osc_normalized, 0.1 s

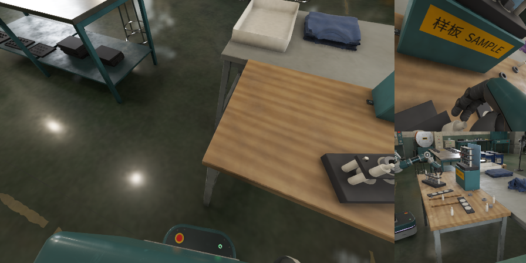R 391 -618 136, 0 2 -100, 71 -71 -2, 28, tips 15 25 125, 24 67 126, 7 68 125, -10 42 58, -22 41 52. Base. Camera 120 6 504, 54 10 -83, 17 -99 0

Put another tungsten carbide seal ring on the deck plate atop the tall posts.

[-0.001, -0.001, 0.061, 0.000, 0.000, 0.000, -0.13, 0.000, -0.016, 0.000, 0.000, 0.017, 0.000, 0.000, 0.015, 0.000, 0.000, 0.001, 0.008, 0.003, -0.003, 0.011, 0.000, 0.000, 0.000]
